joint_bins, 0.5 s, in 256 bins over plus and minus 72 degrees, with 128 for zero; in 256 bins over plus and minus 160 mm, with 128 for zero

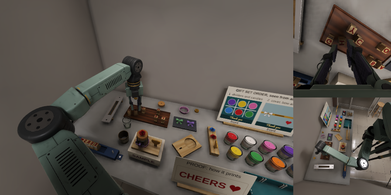R joints -77 98 83 95 81 97 -50, 691 252 74, 0 0 -100, 51 -86 0, 24. Torso joints 617. Base. Camera 237 28 539, 74 26 -62, 33 -94 0

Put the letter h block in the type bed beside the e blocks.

128 125 131 129 131 125 130 51 128 128 128 128
